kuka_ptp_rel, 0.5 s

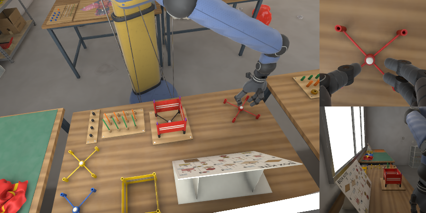R joints 77 -8 -116 51 -63 4 88, 835 184 79, 1 -1 -100, 41 91 0, 42, tips 0 -33 177, 15 31 178, -15 31 178. Torso joints 888. Base. Camera 1109 -499 869, -53 27 -80, 53 85 -7

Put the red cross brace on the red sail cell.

PTP_REL {A1 -3.38, A2 -1.50, A3 -0.99, A4 -5.02, A5 1.75, A6 -0.14, A7 -2.05}
GRIP(42.2)
